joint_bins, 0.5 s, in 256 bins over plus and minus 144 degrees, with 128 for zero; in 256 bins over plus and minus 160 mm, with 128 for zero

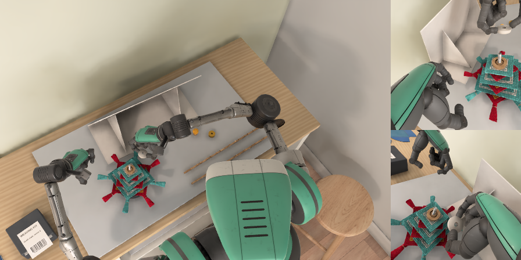R joints 105 22 -73 105 74 -74 59, 474 110 1004, -13 22 -97, 87 49 -1, 14, tips 17 26 107, 18 65 108, 6 45 63, -10 43 56, -22 42 50. L joints 64 54 -19 93 93 -97 -12, 526 284 982, -19 -17 -97, -71 70 1, 27, tips 16 -18 107, 16 -76 108, 6 -43 74, -10 -40 66, -22 -39 60. Torso joints 167. Base. Camera -45 374 2261, 35 -33 -88, -57 -82 8

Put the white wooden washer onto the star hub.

130 120 128 121 127 127 129 0 128 128 127 127 128 128 128 128 128 128 128 128 128 128 128 128 128 128 128 128 128 128 71 128 128 128 128 128 128 128 128 128 128 128 128 128 128 128 128 128 128 128
